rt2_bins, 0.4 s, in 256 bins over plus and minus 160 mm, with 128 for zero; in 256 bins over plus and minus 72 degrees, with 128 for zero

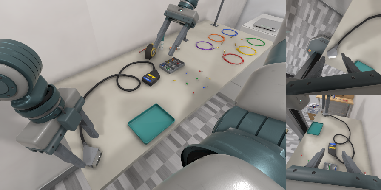R 492 -480 129, -4 64 -77, 100 6 0, 74. L 336 -42 63, -14 -11 -98, 62 -79 0, 70. Camera 116 -53 448, 52 -44 -73, -64 -77 0

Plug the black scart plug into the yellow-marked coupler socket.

0 128 128 128 128 128 128 108 128 128 127 128 128 128 115
